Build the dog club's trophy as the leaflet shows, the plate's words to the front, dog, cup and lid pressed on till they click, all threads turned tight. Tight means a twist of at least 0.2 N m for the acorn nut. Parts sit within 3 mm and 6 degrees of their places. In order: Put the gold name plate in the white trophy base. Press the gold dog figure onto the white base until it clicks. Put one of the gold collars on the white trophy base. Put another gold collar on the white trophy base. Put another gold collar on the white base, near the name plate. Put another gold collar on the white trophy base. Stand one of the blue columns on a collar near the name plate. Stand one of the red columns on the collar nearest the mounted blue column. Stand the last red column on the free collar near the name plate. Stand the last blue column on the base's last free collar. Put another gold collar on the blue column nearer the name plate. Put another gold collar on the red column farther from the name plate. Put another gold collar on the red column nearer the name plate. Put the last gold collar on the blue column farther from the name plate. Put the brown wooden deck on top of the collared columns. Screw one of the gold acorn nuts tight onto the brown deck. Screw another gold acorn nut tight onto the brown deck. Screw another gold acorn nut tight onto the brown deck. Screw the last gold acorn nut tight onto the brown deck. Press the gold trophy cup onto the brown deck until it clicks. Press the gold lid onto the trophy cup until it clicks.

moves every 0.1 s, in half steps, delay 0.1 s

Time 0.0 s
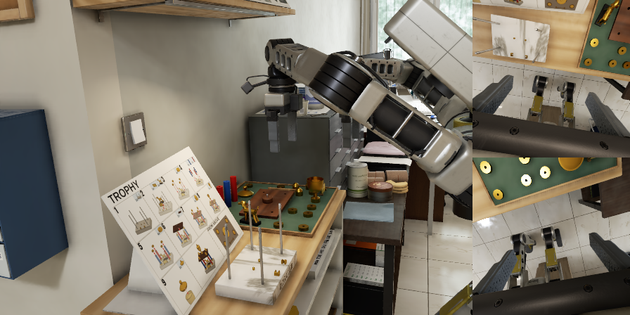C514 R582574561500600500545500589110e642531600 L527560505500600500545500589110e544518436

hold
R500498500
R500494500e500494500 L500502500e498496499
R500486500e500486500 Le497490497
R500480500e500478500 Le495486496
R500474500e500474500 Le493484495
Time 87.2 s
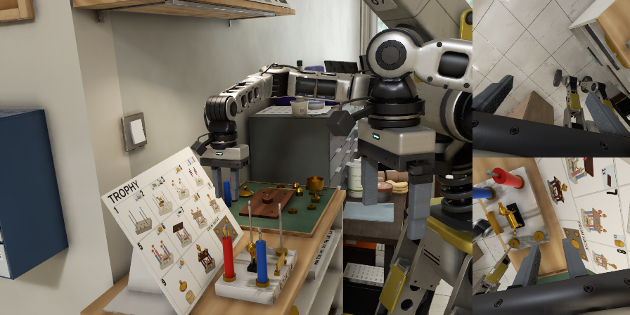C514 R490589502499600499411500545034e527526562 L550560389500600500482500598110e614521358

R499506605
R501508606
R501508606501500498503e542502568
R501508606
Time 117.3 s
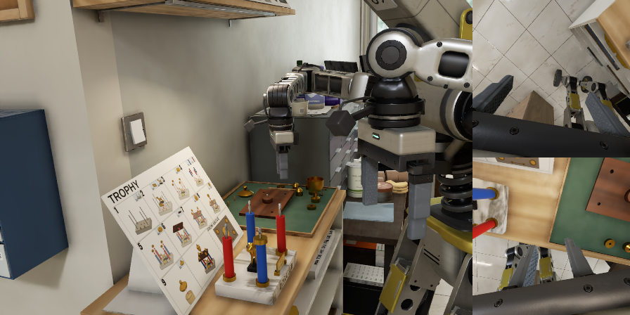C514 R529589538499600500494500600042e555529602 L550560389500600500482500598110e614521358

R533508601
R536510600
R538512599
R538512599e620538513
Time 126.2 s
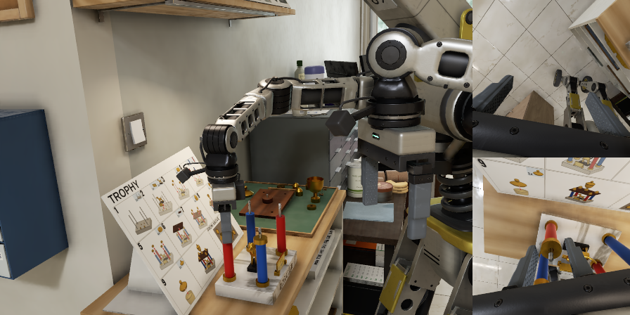C514 R490601468500600500494500600042e524533531 L550560389500600500482500598110e614521358

R500488500
R500466500
R501442503
R505424509
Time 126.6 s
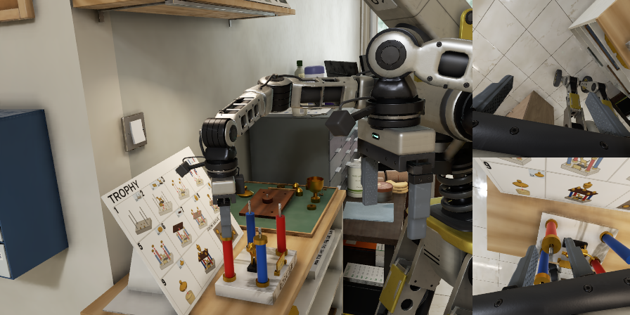C514 R490596468500600500494500600042e524531531 L550560389500600500482500598110e614521358

R512428524500498500500
R522454547500494500500e501468558
R530486570501492498500e503474579
R540508589501492498500e507490597
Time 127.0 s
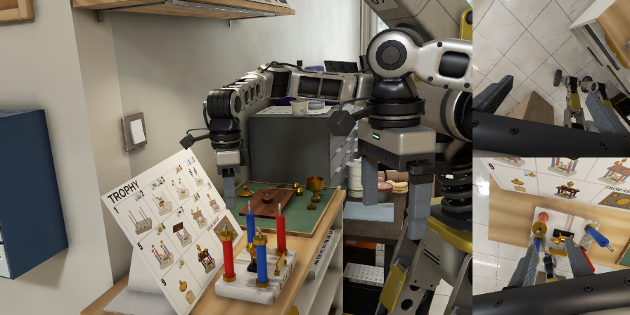C514 R493583476499600500491500600042e524524539 L550560389500600500482500598110e614521358

R545518597501490498500e514500607
R547520600500490500500
R547520600500490500500
R548522603503490499500
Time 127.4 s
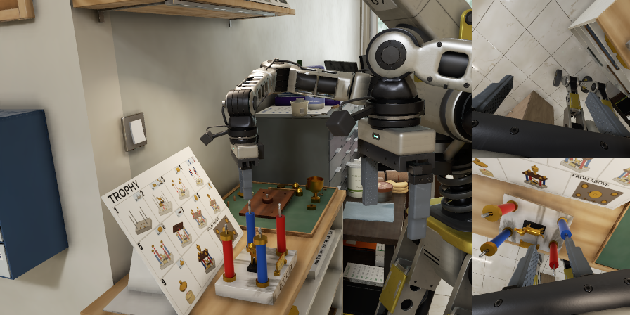C514 R503587497499600499484501599042e527523561 L550560389500600500482500598110e614521358

R548524603503490499500
R548522601501490498500
R549524599501490498500e563510591
R550526597501490498500
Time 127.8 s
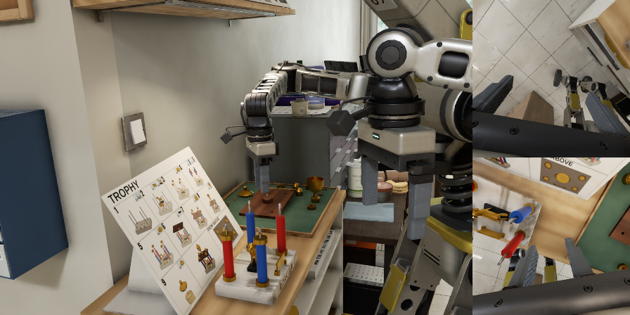C514 R514591519500600500477500597042e537526583 L550560389500600500482500598110e614521358

R551526595501490498500
R555528595501490498500
R558530594502490501500
R558532592502490501500
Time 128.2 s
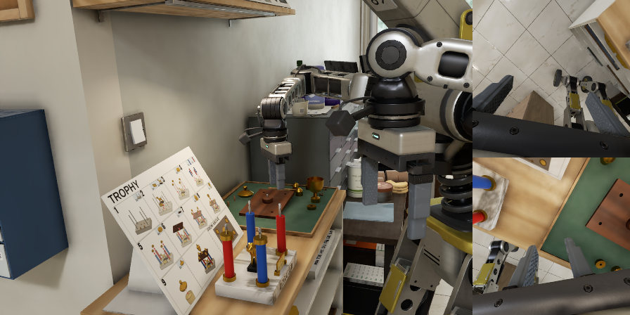C514 R525597540500600500469500595042e555530602 L550560389500600500482500598110e614521358

R560534588501490498500
R561534586501492498500
R561536586500492500500
R564538583500492500500
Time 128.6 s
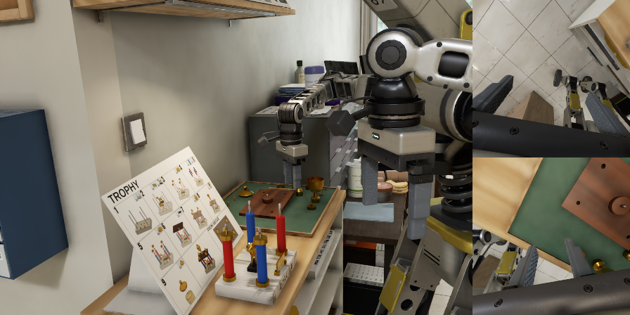C514 R539605559500600500463500593042e580537613 L550560389500600500482500598110e614521358

R564538579503492499500e625514504
R559536573503492499500e611510492
R545534554e584504490
R526534532500498500500e540500492
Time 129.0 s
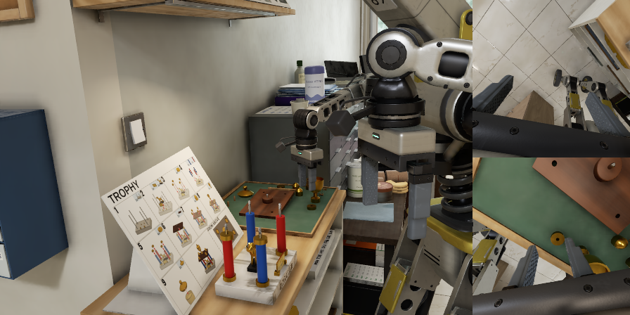C514 R552613576500600500457500590042e608541614 L550560389500600500482500598110e614521358

R512526513
R503512503
hold
hold
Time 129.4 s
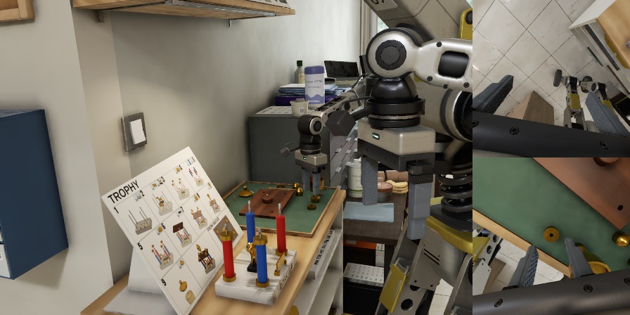C514 R554617578500600500457500590042e614541613 L550560389500600500482500598110e614521358

R500514500
R500532500
R499546502
R499552502e459490505
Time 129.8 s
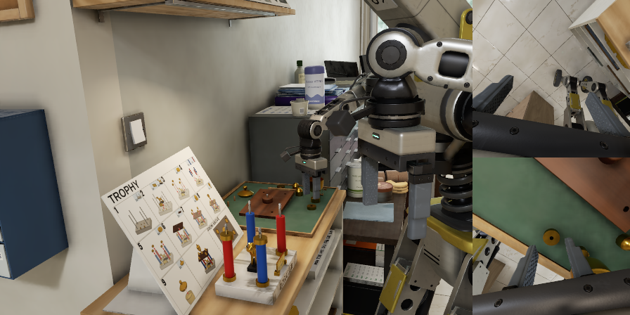C514 R554622578500600500457500590042e612540614 L550560389500600500482500598110e614521358

R500546500500498500500e461486506
R501532498e468488505
R500516500e487496501
Re499498502
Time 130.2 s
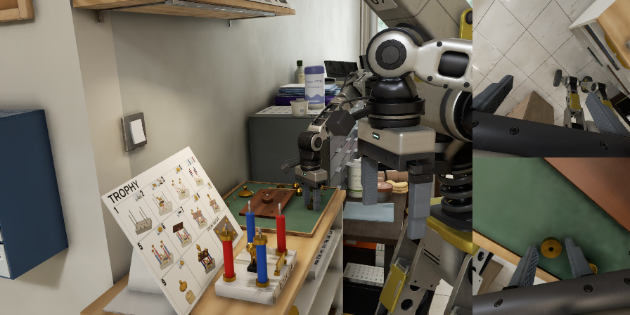C514 R554631578500600500456500590042e604538615 L550560389500600500482500598110e614521358

hold
R501500498500500500481
hold
R500500500
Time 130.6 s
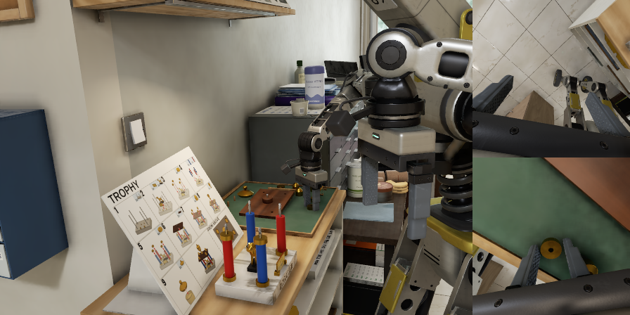C514 R554631578500600500456500590029e603538615 L550560389500600500482500598110e614521358

hold
R500496500
R500478500500500500492
R498458499
R492440488
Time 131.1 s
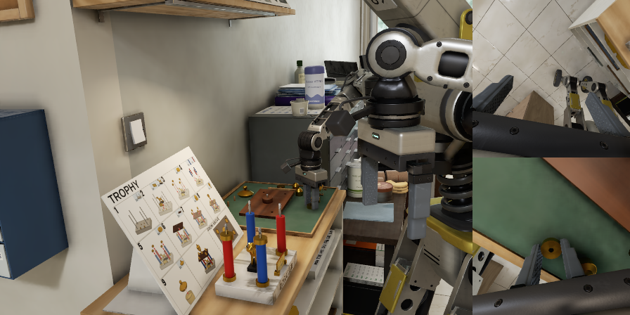C514 R554629578500600500456500590029e605538615 L550560389500600500482500598110e614521358

R480432475
R463440453
R448456430
R444464418
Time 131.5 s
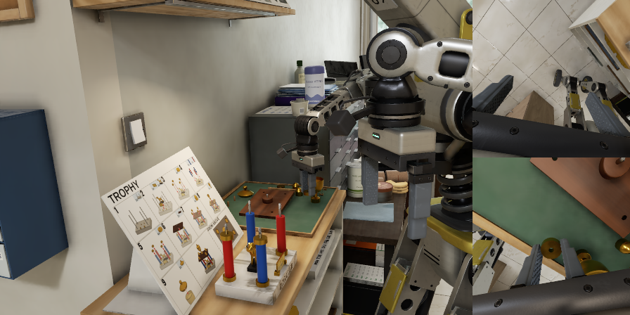C514 R550615573500600500456500590029e603537615 L551560389500600500482500598110e614521358

R446464412
R450464409
R455466407
R461466403e382478451 Le500500500
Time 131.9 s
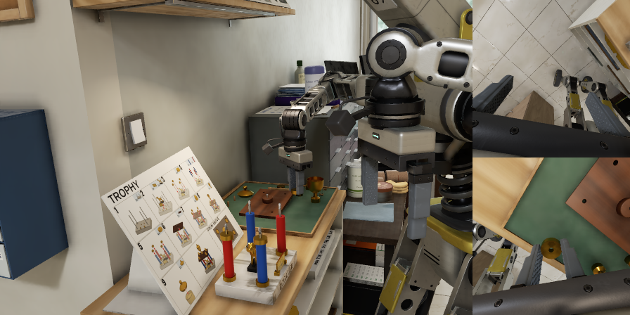C514 R538607554500600500456500590029e577537612 L550560389500600500482500598110e614521358

R466464401
R472462401
R477464401500500500500
R475464400
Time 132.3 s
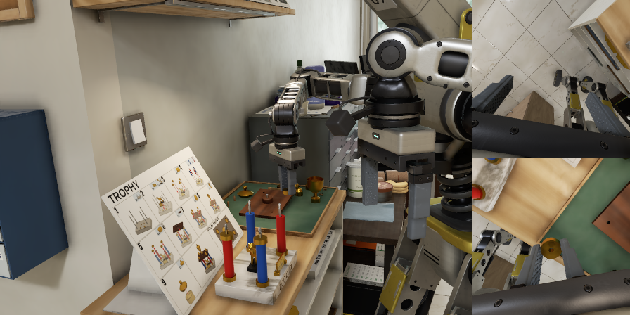C514 R531600532500600500456500590029e552532600 L550560389500600500482500598110e614521358

R475464400e426472411
R477464401
R479464401
R481470413
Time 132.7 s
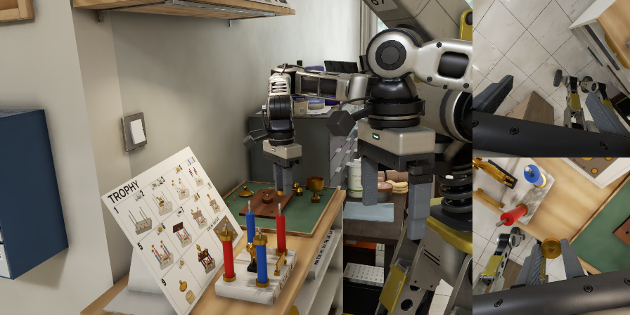C514 R525592510500600501456499590029e535527581 L550560389500600500482500598110e614522358

R483478429
R488496454
R495512479
R498512493
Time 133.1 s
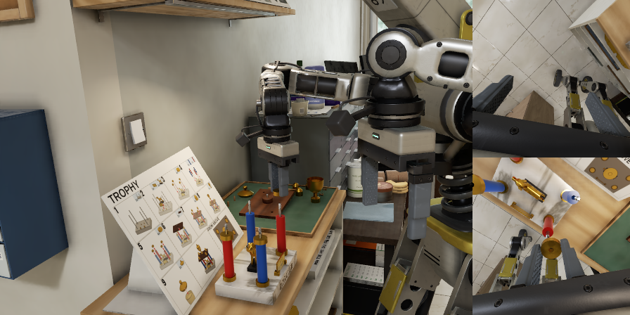C514 R522587495500600501456499590029e528525566 L550560389500600500482500598110e614522358

R498504499
hold
hold
R500512500
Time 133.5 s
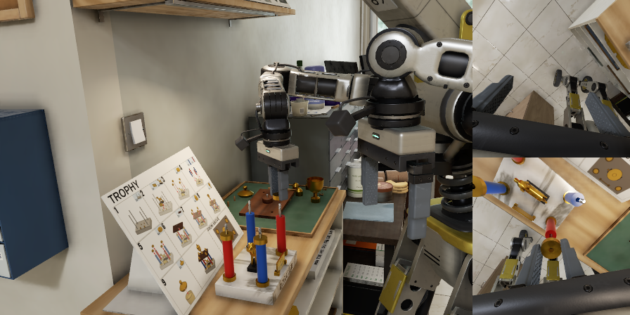C514 R521589494500600500456500590029e528526565 L550560389500600500482500598110e614522358

R502524501
R503534499
R500538500e497512497
R498538499
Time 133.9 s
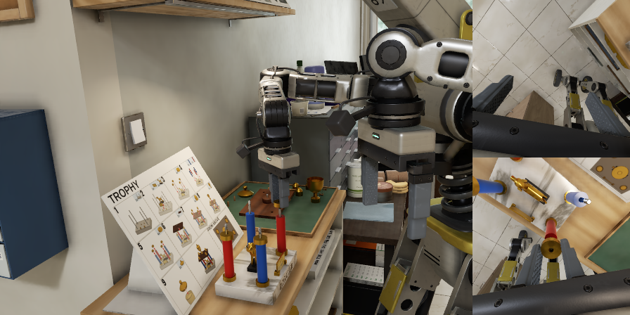C514 R522594494500600500456500590029e527528565 L550560389500600500482500598110e614522358

R500536500
R502524501
R500508500
hold
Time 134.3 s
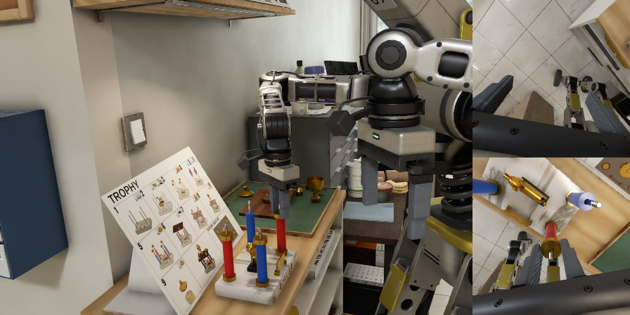C514 R521600494500600500456500590029e527531564 L551560389500600500482500598110e614521358

hold
R500502500500500500513
hold
hold
hold
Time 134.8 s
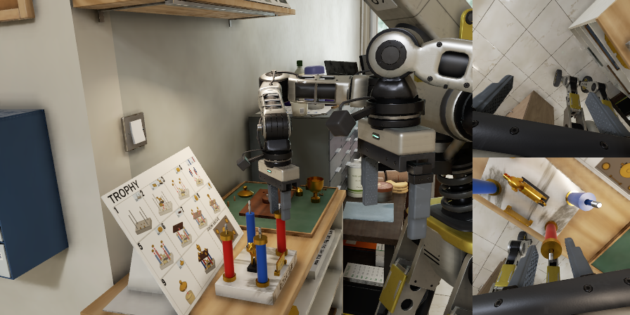C514 R521601494500600500456500590042e527531564 L550560389500600500482500598110e614521358

R500496500
R500476500
R499456502
R500444504
